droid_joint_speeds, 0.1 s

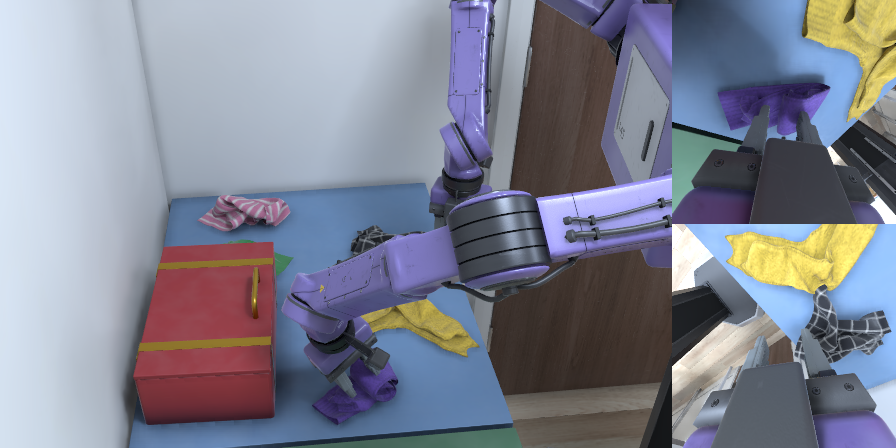R joints 121 18 36 125 -73 -46 28, 354 -106 119, 0 -1 -100, 96 -28 0, 48. L joints 93 22 42 71 -24 -63 -9, 504 149 39, -27 -25 -93, -68 -63 37, 40. Torso joints 826. Base. Camera 435 950 890, 10 -82 -57, -99 -11 -2

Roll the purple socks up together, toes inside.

[0.00, 0.00, 0.00, 0.01, -0.01, 0.00, 0.01, 0.49, 0.32, -0.17, -0.35, 0.34, -0.50, 0.52, 0.34, 0.57, 0.000, 0.000, 0.000, 0.00]
